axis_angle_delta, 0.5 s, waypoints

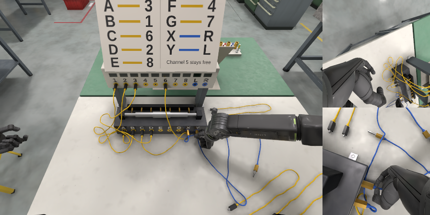R 438 -164 33, 31 65 -70, -20 -67 -71, 0, tips 10 33 89, 16 44 92, 5 38 52, -8 36 47, -18 35 43. L 356 442 239, 36 -92 -16, 0 -18 98, 23, tips 14 -15 91, 14 -64 92, 6 -37 62, -8 -34 55, -18 -33 50. Base. Head 0 53. Camera 124 1 676, 61 0 -79, 0 -100 0

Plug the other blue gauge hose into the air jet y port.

right position: -3.6 -1.0 2.5; rotation: -0.56 -0.56 0.61 0.5; gripper: 2.4; thumb: 0.3 -1.9 0.2; index: -0.3 2.1 -0.1; middle: 0.0 -0.1 0.9; ring: 0.0 -0.3 0.7; little: 0.0 -0.2 0.5
left position: 0.1 0.0 -0.1; rotation: 0.39 0.92 -0.03 0.1; gripper: 2.4; thumb: 0.0 0.1 0.1; index: 0.0 0.0 0.0; middle: 0.0 0.0 0.0; ring: 0.0 0.0 -0.1; little: 0.0 0.0 0.0
base: 0.0 0.0 0.0
